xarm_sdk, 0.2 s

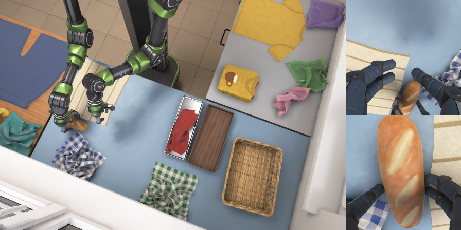R 630 -145 24, 0 0 -100, -100 4 0, 63, tips 0 -39 145, 12 42 147, -12 41 147. L 539 40 142, 9 0 -100, 98 21 8, 25, tips 0 22 145, 12 -20 147, -12 -20 147. Base. Camera 667 463 1268, -22 -7 -97, -35 94 1
right.set_servo_cartesian([629.8, -145.3, 24.5, 179.8, 0.2, -92.3])
right.set_gripper_position(424)
right.move_thumb(0.0, -38.8, 145.4)
right.move_index(11.5, 41.5, 146.5)
right.move_middle(-11.5, 40.9, 146.7)
left.set_servo_cartesian([539.3, 40.2, 141.6, 175.2, 0.9, 101.8])
left.set_gripper_position(167)
left.move_thumb(0.0, 21.5, 145.3)
left.move_index(11.5, -20.2, 146.9)
left.move_middle(-11.5, -20.4, 147.0)
base.move(0.0, 0.0, 0.0)

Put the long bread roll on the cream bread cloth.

right.set_servo_cartesian([629.8, -145.3, 24.6, 179.8, 0.2, -92.3])
right.set_gripper_position(309)
right.move_thumb(0.0, -32.3, 144.4)
right.move_index(11.5, 34.5, 145.5)
right.move_middle(-11.5, 35.8, 145.8)
left.move_thumb(0.0, 21.6, 145.2)
left.move_index(11.5, -20.5, 146.4)
left.move_middle(-11.5, -20.2, 146.5)
